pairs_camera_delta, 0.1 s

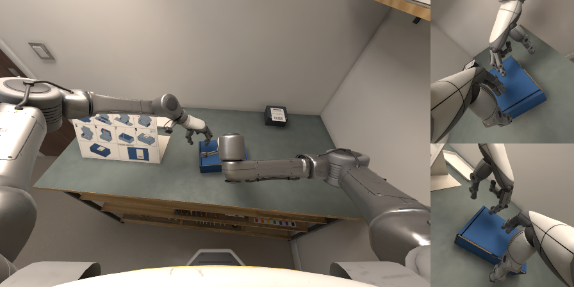R 29 58 701, 0 64 77, -5 -77 64, 99, tips 9 -6 134, 26 111 135, 7 108 136, -11 44 71. L -77 -6 746, -2 64 77, -99 8 -9, 51, tips 13 -17 134, 26 -84 135, 7 -84 135, -11 -43 71. Base. Head 0 50. Camera 701, 0 -63 -77

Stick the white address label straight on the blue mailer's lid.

R: position x=+34 y=-10 z=+4 rotation rx=-2.0 ry=-5.0 rz=-6.9 grip=-17 thumb thumb_x=+2 thumb_y=+10 thumb_z=+0 index index_x=+0 index_y=-10 index_z=+0 middle middle_x=+0 middle_y=-10 middle_z=+0 ring ring_x=+0 ring_y=+0 ring_z=+0 | L: position x=+1 y=+0 z=+0 rotation rx=+0.0 ry=-0.1 rz=+0.0 grip=-1 thumb thumb_x=+0 thumb_y=+0 thumb_z=+0 middle middle_x=+0 middle_y=+0 middle_z=+0 ring ring_x=+0 ring_y=+0 ring_z=+0 | base forward=+0 left=+0 turn_left=+0.0
